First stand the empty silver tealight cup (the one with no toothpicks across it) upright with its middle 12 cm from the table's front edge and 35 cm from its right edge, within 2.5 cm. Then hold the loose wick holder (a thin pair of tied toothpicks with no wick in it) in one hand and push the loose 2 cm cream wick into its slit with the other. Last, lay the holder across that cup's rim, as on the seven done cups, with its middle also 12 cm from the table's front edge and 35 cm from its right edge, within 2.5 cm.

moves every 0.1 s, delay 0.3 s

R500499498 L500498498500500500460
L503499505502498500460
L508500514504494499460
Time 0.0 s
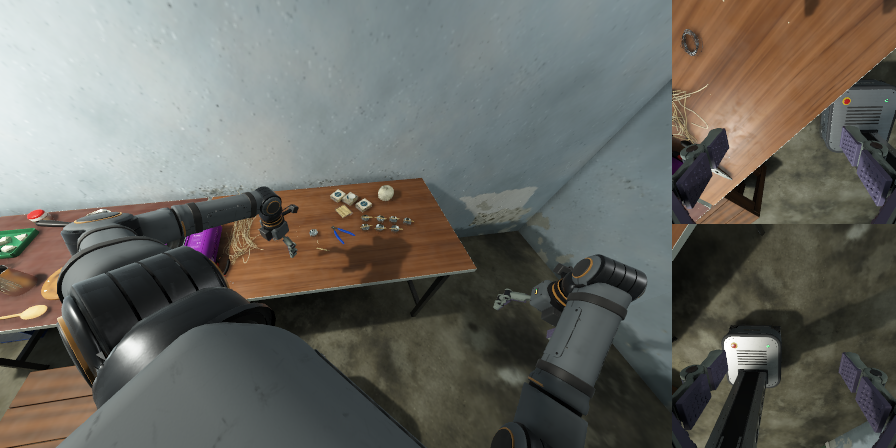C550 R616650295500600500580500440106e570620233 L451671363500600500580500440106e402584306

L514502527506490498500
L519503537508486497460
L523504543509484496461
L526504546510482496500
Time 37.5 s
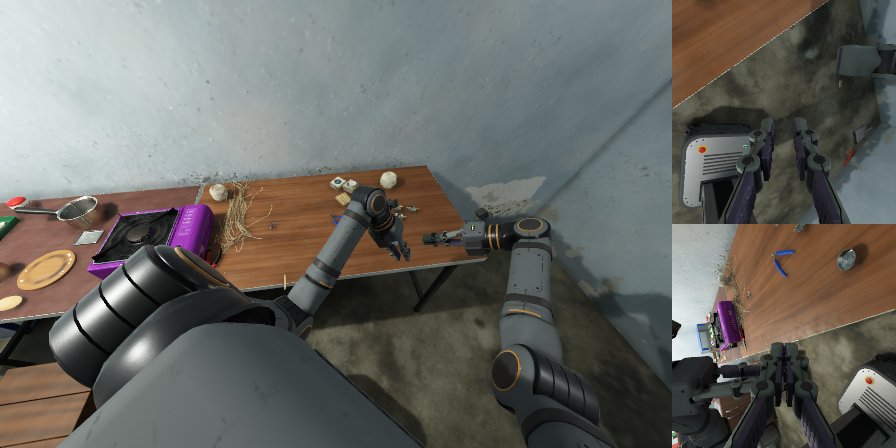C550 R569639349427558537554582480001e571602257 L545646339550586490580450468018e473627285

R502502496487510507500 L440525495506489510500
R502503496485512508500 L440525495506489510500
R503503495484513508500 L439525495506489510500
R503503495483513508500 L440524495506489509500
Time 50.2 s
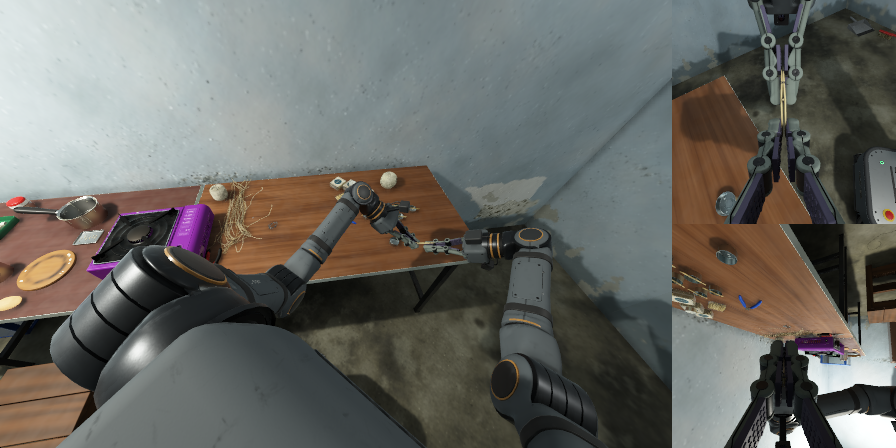C551 R570643345427557537459506409001e571605254 L558646351576557469459506409004e469622301

hold
hold
hold
R505496495
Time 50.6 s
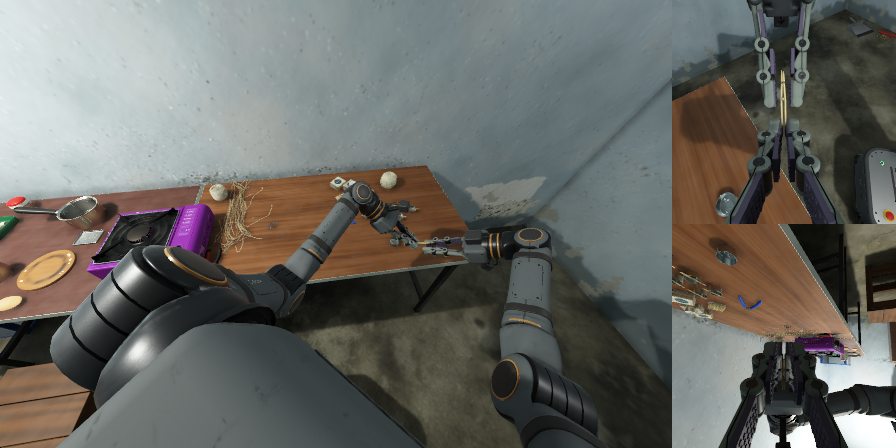C551 R570644346427557537459506409014e571604254 L558645351576557469459506409004e469622301

R515491490
R527485485
R536481480
R538479480 L499501502500498501500
R533481482 L498506507500495504500
R523485487 L496512513500490508500
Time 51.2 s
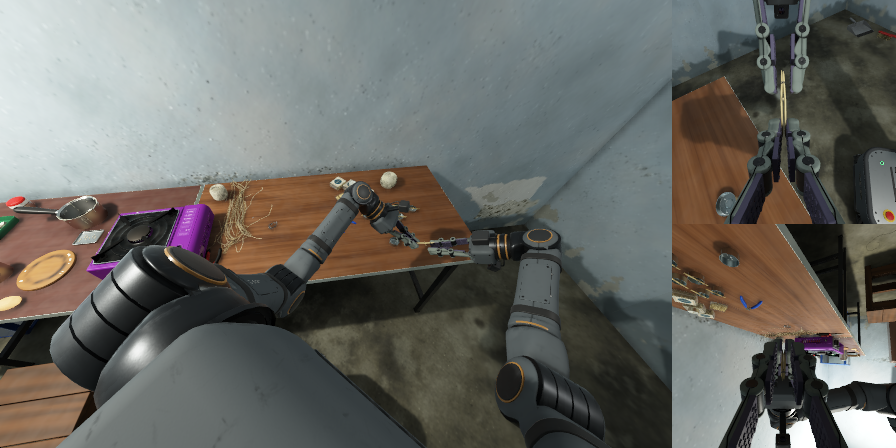C551 R575641343427557537459506409014e573605252 L558645351576557469459506409004e469622301

L495518519500487511500
L494521522500484513500
L494522523500483514500
L494521524500482515500
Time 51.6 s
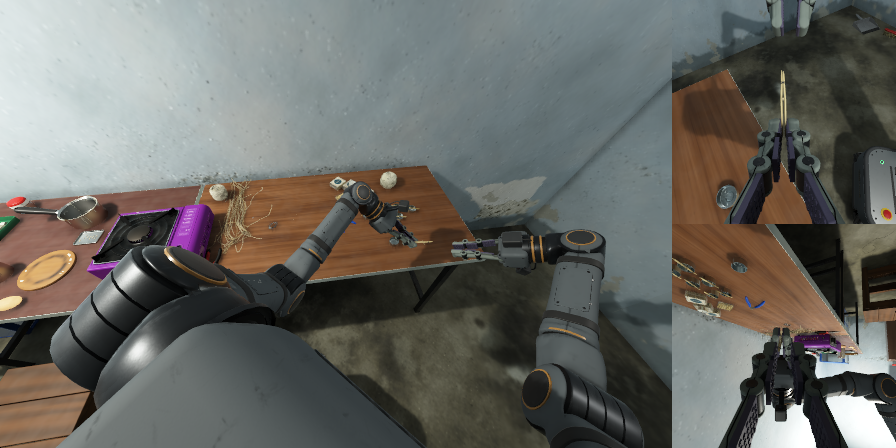C550 R586635338427557537459506409014e580603250 L558648353575560473463504407004e469622302

L494521523500483515500
R500499498 L493522523500483515500
L493522523500483515500
L493522524500483515500
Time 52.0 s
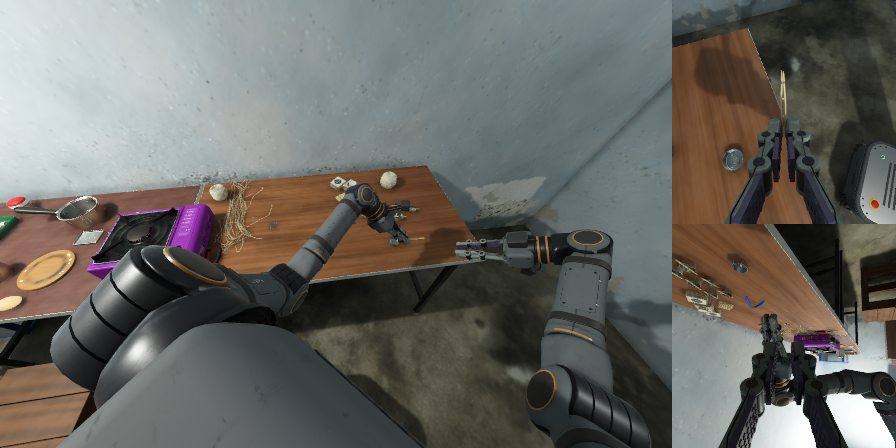C551 R588634337427557537459506409014e581602250 L556656361569572487482499402004e471622302

L493522524500482515500
L493521523501483514500
L493520522501483514500
L494522519500485512500
